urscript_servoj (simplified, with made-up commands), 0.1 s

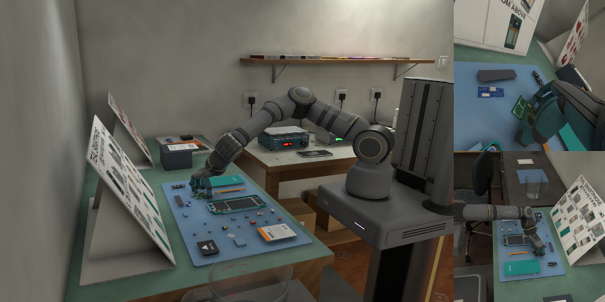R joints 55 63 66 92 -102 73 105, 560 -170 4, 2 -2 -100, 42 -91 2, 18, tips 12 17 91, 14 59 91, 5 37 56. Torso joints 523. Base. Camera 804 749 452, -32 -90 -30, -94 33 1
servoj([0.9519, 1.1012, 1.1553, 1.5996, -1.7792, 1.2785, 1.8287])
rq_move(197)
set_thumb([0.012, 0.017, 0.091])
set_index([0.014, 0.059, 0.091])
set_middle([0.005, 0.037, 0.056])
set_torso([0.523])
set_base([0.000, 0.000, 0.0000])

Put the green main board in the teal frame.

servoj([0.8281, 1.1411, 1.1144, 1.4495, -1.7072, 1.4426, 1.9920])
rq_move(205)
set_thumb([0.013, 0.018, 0.090])
set_index([0.014, 0.057, 0.090])
set_base([0.000, 0.000, 0.0001])
